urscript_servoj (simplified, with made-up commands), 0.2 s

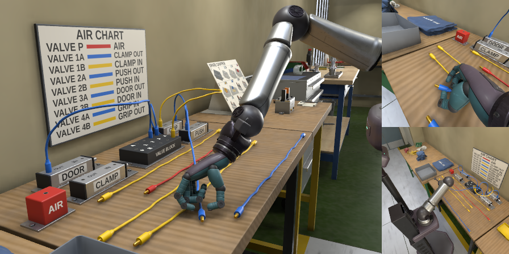R joints -14 68 45 89 51 -17 -53, 459 494 11, -23 42 -88, 89 46 -1, 14, tips 17 27 107, 17 67 108, 7 43 74, -10 40 66, -21 39 59. Torso joints 718. Base. Camera 167 1091 366, 45 -86 -24, -89 -46 -2
servoj([-0.2431, 1.1832, 0.7827, 1.5612, 0.8937, -0.2939, -0.9253])
rq_move(218)
set_thumb([0.017, 0.027, 0.107])
set_index([0.017, 0.067, 0.108])
set_middle([0.007, 0.043, 0.074])
set_ring([-0.010, 0.040, 0.066])
set_little([-0.021, 0.039, 0.059])
set_torso([0.718])
set_base([0.000, 0.000, 0.0000])

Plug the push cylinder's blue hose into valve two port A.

servoj([-0.2439, 1.2234, 0.7901, 1.5441, 0.8535, -0.3026, -0.9186])
rq_move(219)
set_ring([-0.010, 0.040, 0.065])
set_base([0.000, 0.000, -0.0001])
